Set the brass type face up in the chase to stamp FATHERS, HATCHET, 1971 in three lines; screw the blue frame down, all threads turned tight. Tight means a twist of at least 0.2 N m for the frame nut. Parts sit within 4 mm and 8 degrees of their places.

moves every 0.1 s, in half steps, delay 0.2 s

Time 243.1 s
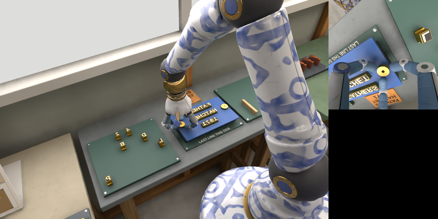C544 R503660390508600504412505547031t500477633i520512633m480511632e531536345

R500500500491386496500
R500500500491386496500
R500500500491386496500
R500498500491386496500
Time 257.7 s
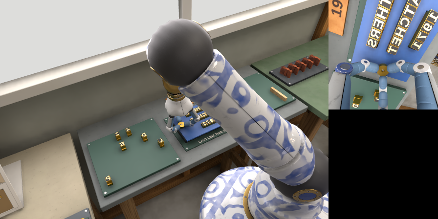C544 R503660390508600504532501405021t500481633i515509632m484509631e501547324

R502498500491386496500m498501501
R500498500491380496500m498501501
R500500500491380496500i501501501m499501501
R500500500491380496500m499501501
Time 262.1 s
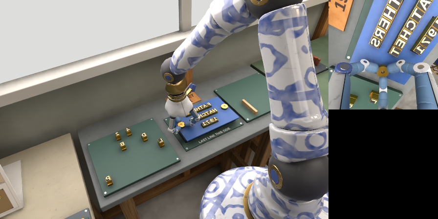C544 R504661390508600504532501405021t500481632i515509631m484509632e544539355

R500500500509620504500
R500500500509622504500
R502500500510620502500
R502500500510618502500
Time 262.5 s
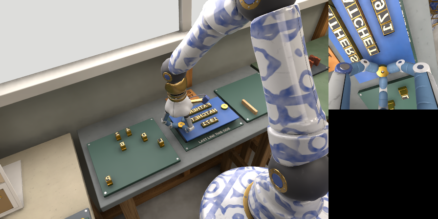C544 R503661390507600504447507415021t500481632i515508632m484509632e538537351

R502500500509620504500
R502500500509622504500
R502500500509620504500
R502500500509620504500
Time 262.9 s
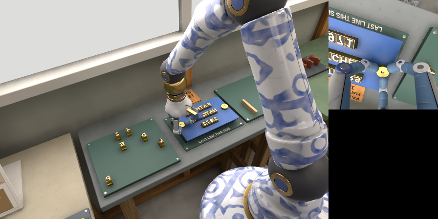C544 R503661390508600504401508487021t500481632i515508632m484510632e533537347

R502500500509620504500
R502500498510620502500
R502500498510620502500i492497496m507494494
R502500498509620504500
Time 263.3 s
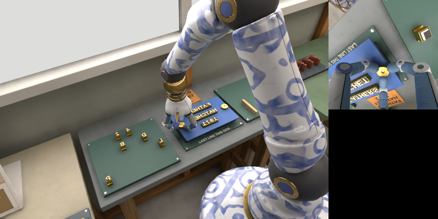C544 R503661390507600504427503569021t500481632i516508632m484510632e528537343

R502500498509620504500
R502500498509620504500
R502502498510620502500
R502502498510618502500
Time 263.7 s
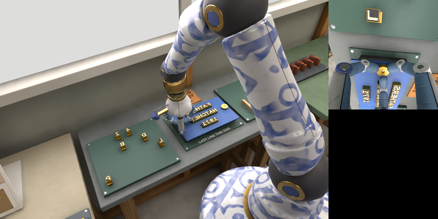C544 R503661390507600504507496600021t500481632i516509632m485509632e523537339

R500502498509620504500
R500502498509620504500
R500502498510620502500
R500502498510620502500
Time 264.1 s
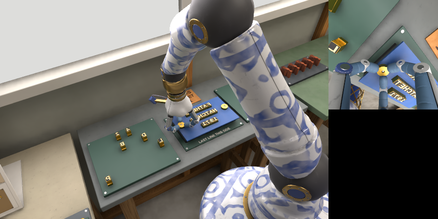C544 R503661390507600504581492558021t500481632i515509632m485509632e517539335

R500502498511620504500
R500502498511620504500
R500502500509620504500i491498495m505492496
R500502500510620502500
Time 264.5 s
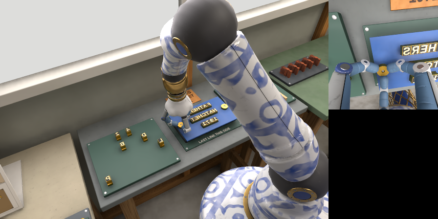C544 R503660390507600504596494473020t500481632i516507632m486510631e510542330

R500502500508614502500i489500495m503489496
R498504500505572503500
R500504500502528500500
Ri489502495m504489495
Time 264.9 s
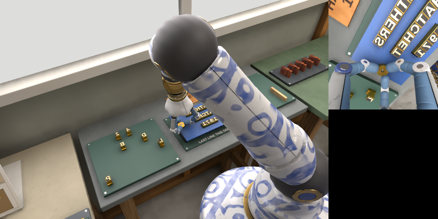C544 R503660390508600504543500410021t500481631i517506632m486511631e502547324

hold
Rt500504498i493499496m505494496
R500502500t500501499i497501499m501497499
R500498500500498500500t500499500i501500500m499500500
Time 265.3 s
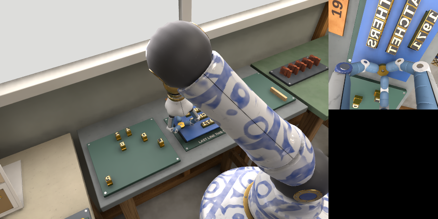C544 R503660390508600504531501405021t500481631i517505632m485512632e501548323

Rt500498500i501501500m499501500
R500498500498492500500t500497500i502501500m498501500
R500500500496458501500t500497500i504503500m496501500
R500500500491422502500t500498501i503504501m496500501
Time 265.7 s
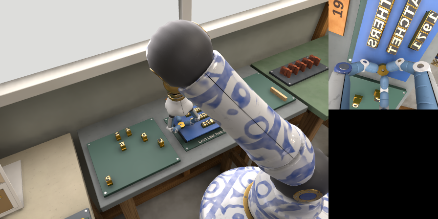C544 R503660390507600504533501405023t500480631i517506632m485512632e501547323

R502500498491404504500i502504501
R500500500492400507500t500499501
R500500500492398507500i500502500m499500500
R500500500494398507500
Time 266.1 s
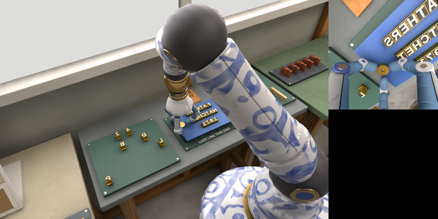C544 R503660390504600502578498437030t500477632i520510633m481512632e507544328

R500498500497398505500
R500498500498400502500
R500500500500400500500
R500502500500398502500
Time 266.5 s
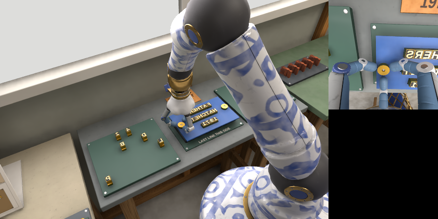C544 R503660390500600500600500507031t500477633i520511633m480512632e516539334

R502506500500398502500
R500510500500406500500
R500508500500440500500
hold
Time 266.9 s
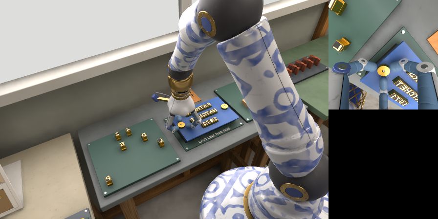C544 R503661390500600500569500573031t500477633i520511633m480512632e521538338

hold
R500500500500500500500
hold
Rt500503500i498499500m502498500
Rt500505500i496498500m504497500
Rt500505500
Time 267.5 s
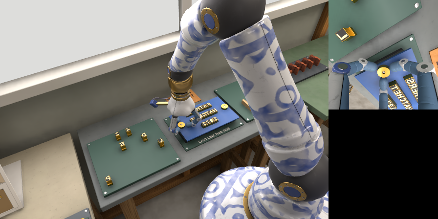C544 R503661390500600500555500584030t500477633i520511632m480512632e522538339

R500500500498502500500t500504500i496498500m504497500
Rt500499500i499500500m500499500
R500502500500502500500t500504497i493496495m507496495
Rt500509493i486492490m514492490
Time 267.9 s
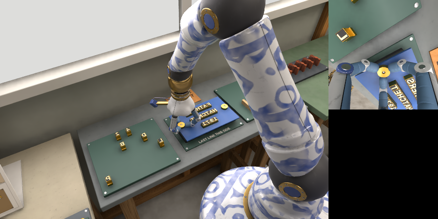C544 R503661390500600500556500583023t500481633i517510633m483510633e522538339

Rt500513491i482490486m518490486
R500500500500502500500
R500498500500510500500
R500498500500520500500
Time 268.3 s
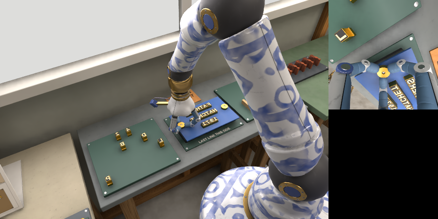C544 R503662390500600500556500583020t500482631i516509631m485509631e522538340

R500498500500526500500
R500500500500528500500m516489487
R500500500500530500500
R500500500500530498500
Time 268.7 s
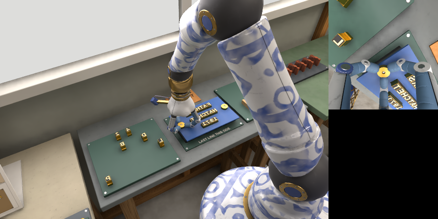C544 R503662390500600500567500574021t500482632i518508632m486510631e521538339

R500500500500530498500i479494487m514487487
R500500500500528500500
R500500500498530500500m513485487
R500500500498530500500i478497487m513484487
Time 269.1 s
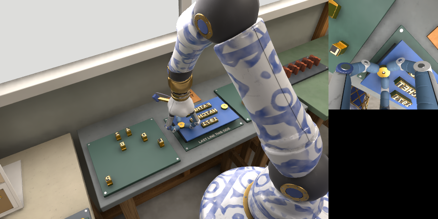C544 R503662390500600500581500558021t500482631i519505631m487513631e520538338

R500500500500530500500
R500498500500530500500i478499487m513483487
R500500500500530500500i477500487m512482487
R500500500500530500500
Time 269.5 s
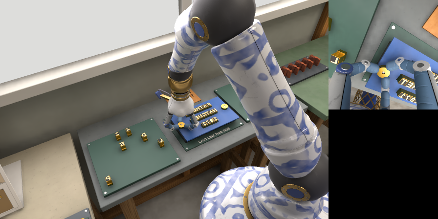C544 R503662390500600500592500540021t500482631i519504631m487513631e518539337

R500500498500530500500i477501486m511480486
R500500500500530500500
R502500500500530500500
R502500500500528500500i476502486m510478486
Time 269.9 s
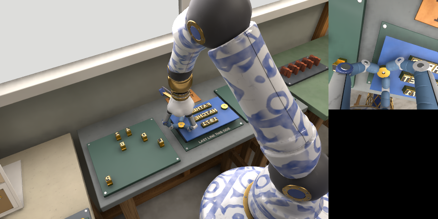C544 R503662390500600500598500521021t500482631i519504631m488514631e517540336

R500500498500520500500
Ri476503486m510477485
hold
Ri476504487m510476485
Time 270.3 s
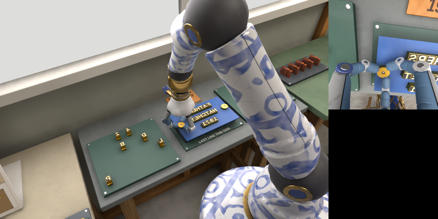C544 R503662390500600500600500506021t500482632i518504631m488514632e515540335

R500496498t500509494i481501489m510482488
R500480498t500503498i494500497m504495497
R502464500500498500500t500499500i501500500m500501500
R511462504500472500500m500502500
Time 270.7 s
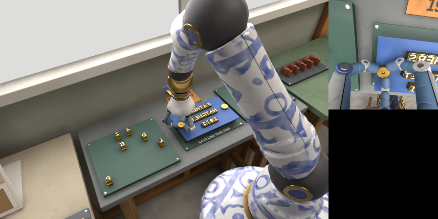C544 R503661390500600500600500506021t500482632i518505632m487513632e515540335

R522478511500444500500t500496500i504501500m496503500
R529490516500418500500t500494501i504505501m493501501
R537492518500400500500i503506501m493500501
R539492518500394502500i501505501m495499501
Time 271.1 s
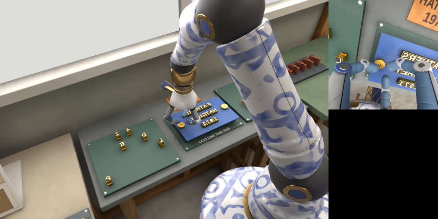C544 R506656391500600500595500532025t500479632i520505632m486514632e520537334

R541494521498392500500m497499500
R539496520500392500500i500502500
R539498518500392500500
R539498518500392502500
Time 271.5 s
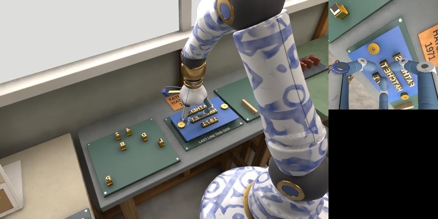C544 R514654395500600500553500585032t500476632i521511633m480513633e529535339

R539500520500392502500
R541500521500390500500
R539500520500392500500
R539500518500392500500
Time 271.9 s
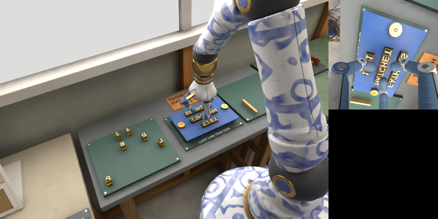C544 R523654400499600500468500595033t500475632i521512632m479513632e536534343

R539500518500392500500
R539500518500392500500
R539500518500392500500
R539502520500392500500e528504514
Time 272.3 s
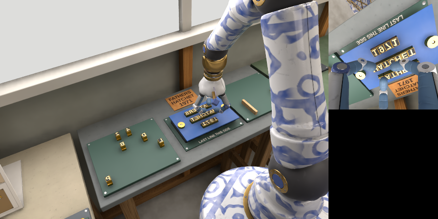C544 R531654404500600500410500543033t500475632i521512632m479513632e544534347

R539504520500390502500
R539506518500390502500
R539506518500396500500
R534506515502410500500
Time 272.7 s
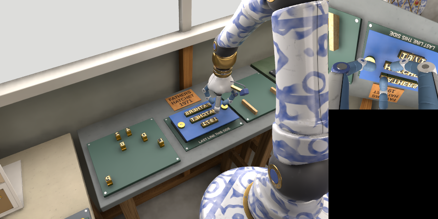C544 R539654408500600500403500475033t500475632i521512632m479513632e551535351

R526510514502430500500
R513526507500460500500
R504540501
R500528500
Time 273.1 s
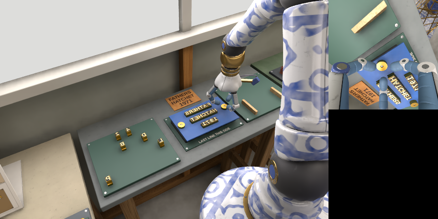C544 R546657411500600500441500419033t500475632i521512632m479513632e558536354

R500510498
hold
Rm499500501
Rt500502501i498499501m501499501
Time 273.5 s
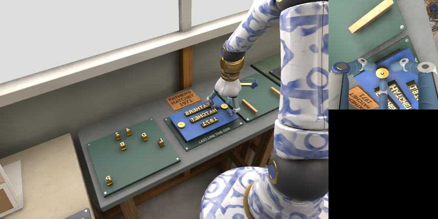C544 R546661411500600500443500418033t500476632i521512632m479513632e558539358

Rt500505501i496498501m503497501
R498502502
R498502502500502500500t500504500i496498500m504498500
Rt500498500i496497500m500500501
R498502500500502500500i496497500m499500500
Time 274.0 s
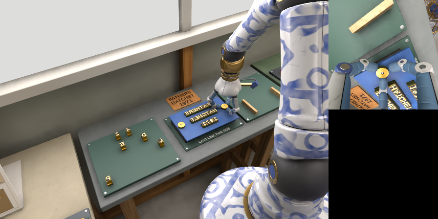C544 R546661411500600500443500418025t500480633i518510633m482511632e558539358

R500502500500502500500i496498500
R500502500t500505498i494497496m507496496
R500502500500504500500t500511494i487493490m514492491
R500502502500512500500t500515491i483490485m519489486
R500500500500520500500t500511494i485492489m515491490
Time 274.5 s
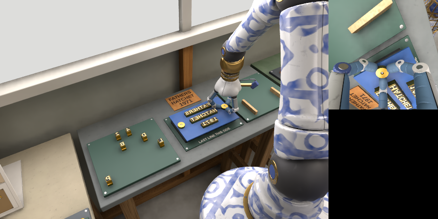C544 R546661411500600500443500418024t500478632i514508632m482510632e558539358

R500500500500526500500t500512493i483491487m517490488
R500500500500528500500t500513492i482492486m517489487
R500500500500528500500
R500500500500528500500i481493486m516487487
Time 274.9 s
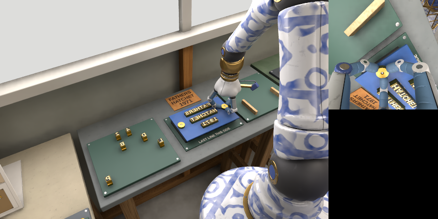C544 R546662411500600500433500426021t500481632i515507632m484511632e557539357

R502500500500530500500
R502500500500530500500
R502500500500530500500i479496486m514484487
R500500500500530498500
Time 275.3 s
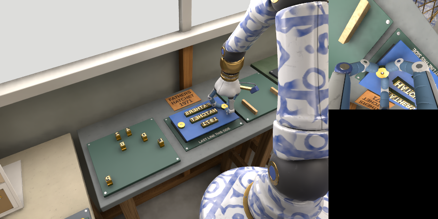C544 R546662411500600500419500441021t500481632i516505632m486513632e556539357

R500500500500530498500m513482486
R500500500500530500500i478498486m513481486
R502500500500530500500
R502500500498530500500i478500486m512479486
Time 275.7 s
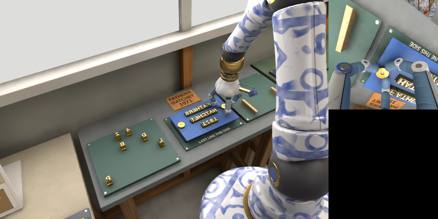C544 R546662411500600500409500459021t500481631i516503631m487515631e554538357

R502500502498530500500
R502500502500530500500i477501486m511477486
R502500502500530498500
R502500502500528498500i477502486m510475485
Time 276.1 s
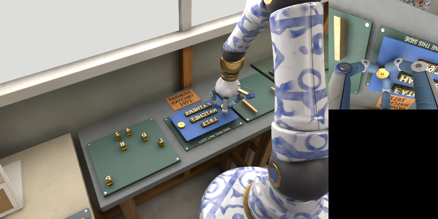C544 R546662411499600500403499476021t500481631i516503631m487516631e553539357

R502502502500518500500
R502502502500508500500i477504486m509474485
hold
Ri477505487m509473485
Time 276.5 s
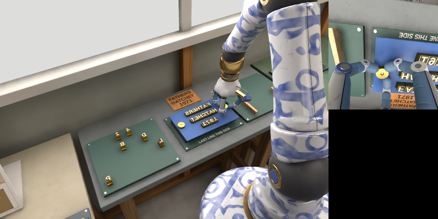C544 R546662411500600500400500495021t500481632i515503631m488516631e551538357

R503500505t500510494i483501490m508479489
R503498505t500503498i494500497m504494497
R503490505t500499500i500499500m500501500
R501472504t500498500i501500500m499501500
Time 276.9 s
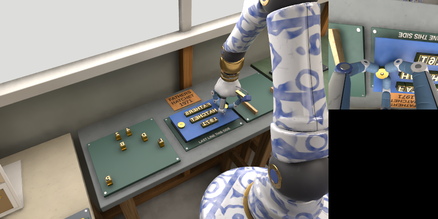C544 R546661411500600500400500496021t500481632i515504632m487516632e551538357

R502448500t500497500i502500499m498500500
R506410489t500497500i501501499m497501500
R514378474t500493500i508507500m491501500
R518384461t500489502i512511502m486502503
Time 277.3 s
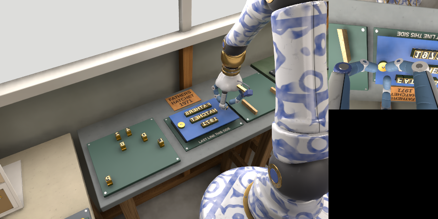C544 R546654411500600500400500497024t500479632i516504632m486517632e552536353

R522416455m488500502
R524454454i506506501m493499501
R524484454i503503501m497499500
R518498463t500499500
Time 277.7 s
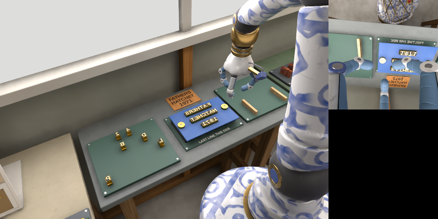C544 R550632403500600501400500498047t500468634i527514633m474518634e555528335

R512500474
R507500487m499499500
hold
hold
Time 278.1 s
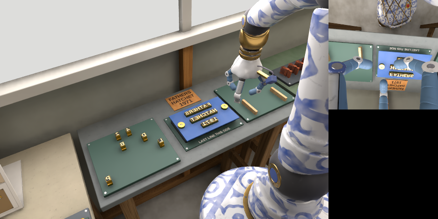C544 R554632396500600500400500497050t500467634i529516634m472517634e557525327

hold
hold
hold
hold
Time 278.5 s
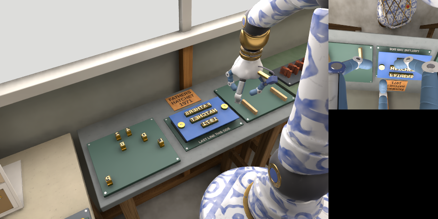C544 R554632396500600500400500497050t500467634i529516634m471516634e557525327

hold
hold
hold
hold
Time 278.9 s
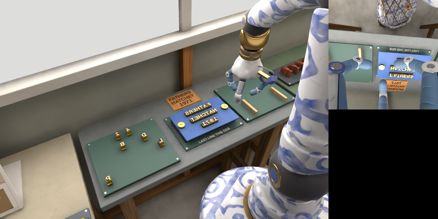C544 R554632396500600500400500497050t500467634i529516634m471516634e557525327

hold
hold
hold
hold
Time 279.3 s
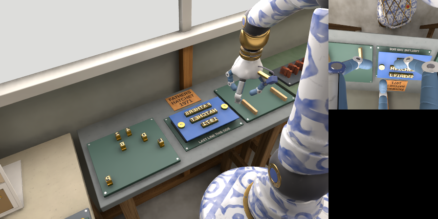C544 R554632396500600500400500497050t500467634i529516634m471516634e557525327

done
